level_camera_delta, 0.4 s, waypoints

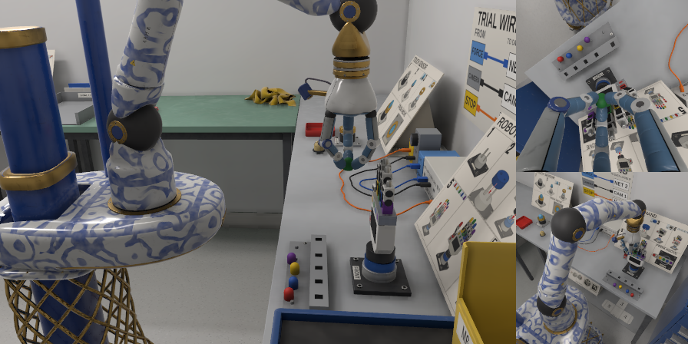R 151 284 762, 1 100 0, 93 -1 38, 12, tips 0 -14 146, 11 7 146, -12 7 146. Base. Camera 1311, -1 37 93, 100 4 0

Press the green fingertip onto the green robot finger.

R552461479499495500488t500515492i481489488m519489488 B500500500
